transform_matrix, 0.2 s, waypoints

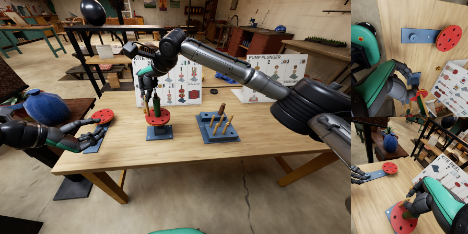R 560 70 995, -13 17 -98, 84 54 -2, 1, tips 15 34 124, 16 56 125, 7 45 63, -10 42 56, -22 41 51. L 478 239 932, 67 -73 -13, 9 -10 99, 32, tips 16 -24 124, 24 -70 126, 6 -71 125, -10 -40 66, -22 -39 59. Base. Head -5 32. Camera 170 -8 1247, 73 -7 -68, -9 -100 2
right matrix: -0.527 0.840 -0.130 0.560 0.822 0.543 0.172 0.070 0.215 -0.016 -0.976 0.995; gripper: 0.001; thumb: 0.015 0.034 0.124; index: 0.016 0.056 0.125; middle: 0.007 0.045 0.063; ring: -0.010 0.042 0.056; little: -0.022 0.041 0.051
left matrix: 0.733 0.090 0.675 0.478 0.680 -0.101 -0.726 0.239 0.003 0.991 -0.135 0.932; gripper: 0.032; thumb: 0.016 -0.024 0.124; index: 0.024 -0.070 0.126; middle: 0.006 -0.071 0.125; ring: -0.010 -0.040 0.066; little: -0.022 -0.039 0.059
base: 0.000 0.000 0.000
head: -0.087 0.560

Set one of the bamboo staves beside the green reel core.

right matrix: -0.528 0.839 -0.130 0.560 0.822 0.543 0.172 0.070 0.215 -0.016 -0.976 0.993; gripper: 0.000; thumb: 0.016 0.043 0.122; index: 0.018 0.047 0.122; little: -0.021 0.041 0.052
left matrix: 0.733 0.090 0.674 0.478 0.680 -0.101 -0.726 0.239 0.003 0.991 -0.135 0.932; middle: 0.006 -0.070 0.125; ring: -0.010 -0.040 0.065
head: -0.084 0.558
